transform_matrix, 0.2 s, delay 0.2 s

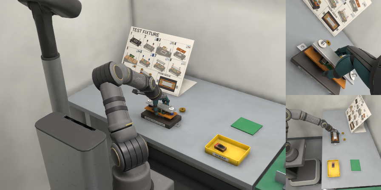R 515 209 49, 0 -2 -100, 100 -2 0, 51, tips 14 8 105, 20 71 105, 5 71 106. Base. Camera -611 -636 952, 66 56 -50, 62 -78 -5
matrix: 0.019 1.000 -0.002 0.515 1.000 -0.019 -0.017 0.209 -0.017 -0.002 -1.000 0.049; gripper: 0.051; thumb: 0.014 0.008 0.105; index: 0.020 0.071 0.105; middle: 0.005 0.071 0.106
base: 0.000 0.000 0.000

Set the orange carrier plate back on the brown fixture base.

matrix: 0.019 1.000 -0.002 0.515 1.000 -0.019 -0.018 0.209 -0.018 -0.002 -1.000 0.049; gripper: 0.057; thumb: 0.013 0.004 0.105; index: 0.020 0.075 0.105; middle: 0.005 0.075 0.106
